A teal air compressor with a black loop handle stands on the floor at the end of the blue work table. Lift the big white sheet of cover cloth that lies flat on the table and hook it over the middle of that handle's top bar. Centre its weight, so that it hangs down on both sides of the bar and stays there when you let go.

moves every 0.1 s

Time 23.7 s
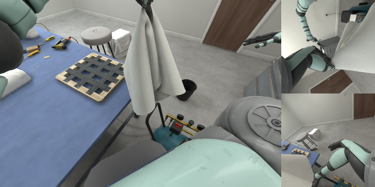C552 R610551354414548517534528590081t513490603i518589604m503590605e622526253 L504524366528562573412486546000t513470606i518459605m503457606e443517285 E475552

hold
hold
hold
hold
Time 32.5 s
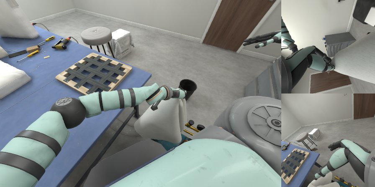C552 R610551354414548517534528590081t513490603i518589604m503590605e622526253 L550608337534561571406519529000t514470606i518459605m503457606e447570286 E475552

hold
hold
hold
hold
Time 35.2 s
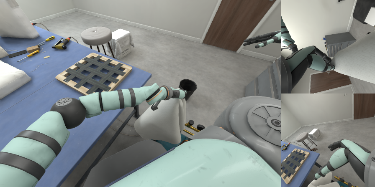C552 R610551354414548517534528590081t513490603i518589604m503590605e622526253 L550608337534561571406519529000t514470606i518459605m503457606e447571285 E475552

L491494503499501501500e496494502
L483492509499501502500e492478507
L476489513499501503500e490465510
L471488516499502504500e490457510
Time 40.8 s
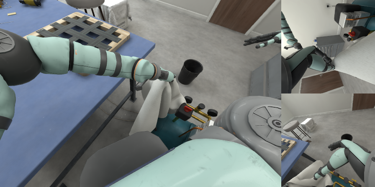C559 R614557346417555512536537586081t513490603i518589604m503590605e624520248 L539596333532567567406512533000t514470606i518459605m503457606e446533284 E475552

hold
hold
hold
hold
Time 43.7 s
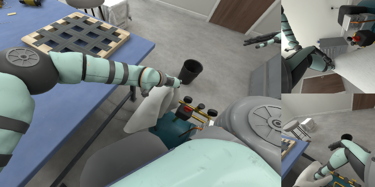C559 R614557346417555512536537586081t513490603i518589604m503590605e624520249 L548601327539567563409520535000t514470606i518459605m503457606e449541284 E475552

L521516484497502496500
L517521487
L512524491499500499500
L506526494498500499500
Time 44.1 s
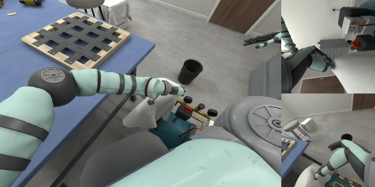C559 R613557346417555512536537586081t513490603i518589604m503590605e623520249 L555612323542568561410524536000t514470606i518459605m503457606e454553283 E475552

L502527496
L501527497499501500500
L500526497499501501500
L500521498499500501500
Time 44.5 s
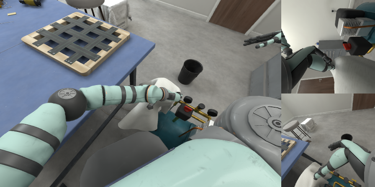C559 R613557346417555512536537586081t513490603i518589604m503590605e624520249 L556624323542569559410525536000t514470606i518459605m503457606e455569280 E475552

L501515498
L501508498
hold
hold
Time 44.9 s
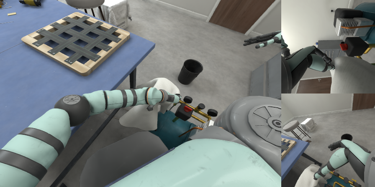C559 R613557346417555512536537586081t513490603i518589604m503590605e624520249 L556628323542569559410525536000t514470606i518459605m503457606e456574277 E475552

hold
hold
hold
hold
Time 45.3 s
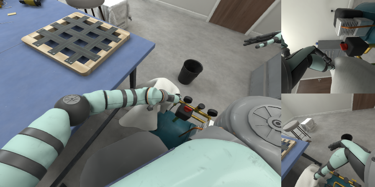C559 R613557346417555512536537586081t513490603i518589604m503590605e624520249 L556628323542569559410525536000t514470606i518459605m503457606e456574277 E475552

hold
hold
hold
hold
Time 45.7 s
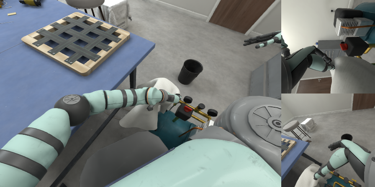C559 R613557346417555512536537586081t513490603i518589604m503590605e624520249 L556628323542569559410525536000t514470606i518459605m503457606e456574278 E475552

hold
hold
hold
hold
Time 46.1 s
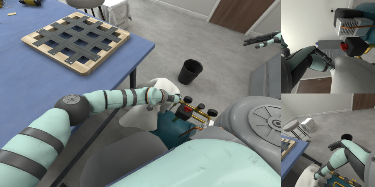C559 R613557346417555512536537586081t513490603i518589604m503590605e624520249 L556628323542569559410525536000t514470606i518459605m503457606e456574278 E475552

hold
hold
hold
hold
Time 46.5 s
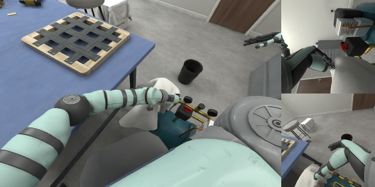C559 R613557346417555512536537586081t513490603i518589604m503590605e624520249 L556628323542569559410525536000t514470606i518459605m503457606e456574278 E475552

hold
hold
hold
hold
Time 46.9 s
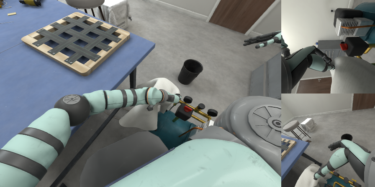C559 R613557346417555512536537586081t513490603i518589604m503590605e624520249 L556628323542569559410525536000t514470606i518459605m503457606e456574278 E475552

hold
hold
hold
hold
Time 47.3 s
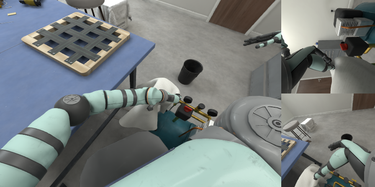C559 R613557346417555512536537586081t513490603i518589604m503590605e624520249 L556628323542569559410525536000t514470606i518459605m503457606e456574278 E475552

hold
hold
hold
hold
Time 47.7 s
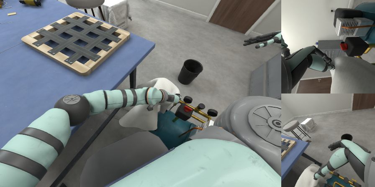C559 R613557346417555512536537586081t513490603i518589604m503590605e624520249 L556628323542569559410525536000t514470606i518459605m503457606e456574278 E475552

hold
hold
hold
hold
hold
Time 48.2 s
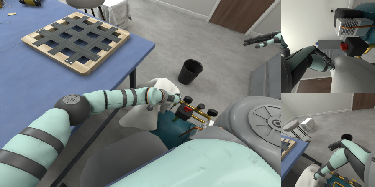C559 R613557346417555512536537586081t513490603i518589604m503590605e624520249 L556628323542569559410525536000t514470606i518459605m503457606e456574278 E475552

hold
hold
hold
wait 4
L500500498
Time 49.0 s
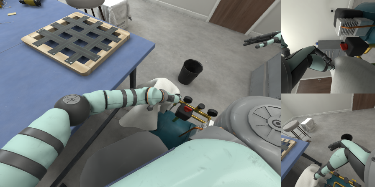C559 R613557346417555512536537586081t513490603i518589604m503590605e624520249 L556628323542569559410524536000t514470606i518459605m503457606e456574278 E475552

L500501498t502472487i498512494m501504496
L499501498t500500499i500487502m500483501
L499502499t499526500i501467502m500469501
L500502499t499533499i500463500m500466500
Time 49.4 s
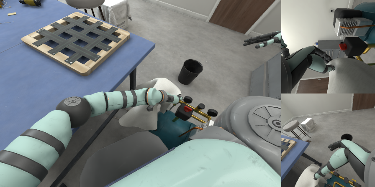C559 R613557346417555512536537586081t513490603i518589604m503590605e624520249 L556629323542569559410525536029t513480606i519439608m503436607e457575277 E475552

L500500498t500532498i499471498m501476498
L497492496t500516498
L494483495t500505499i500496499
L491473493m500499500
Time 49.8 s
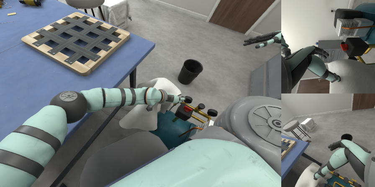C559 R613557346417555512536537586081t513490603i518589604m503590605e623520249 L555625321542569559410525536070t513502605i518419605m504419605e455571279 E475552

L489465490
L487461489
L486459489
L486457488
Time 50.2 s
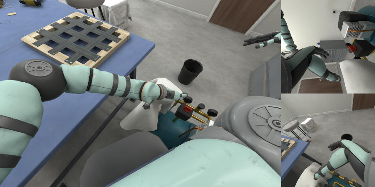C559 R613557346417555512536537586081t513490603i518589604m503590605e624520249 L549608317542569559410524535070t512502605i518419605m504419605e449548284 E475552

L487456488
L486455489
L486455489
L487457489
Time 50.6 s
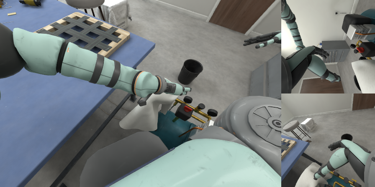C559 R613557346417555512536537586081t513490603i518589604m503590605e624520249 L543589312542569559410524535070t512502605i518419605m504419605e444527283 E475552

L488461489
L490469491
L493478494
L497488497
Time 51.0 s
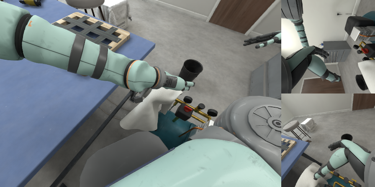C559 R614557346417555512536537586081t513490603i518589604m503590605e624520249 L540578310542569559410524536070t512502605i518419605m504419605e439515279 E475552

L499495499
hold
hold
hold
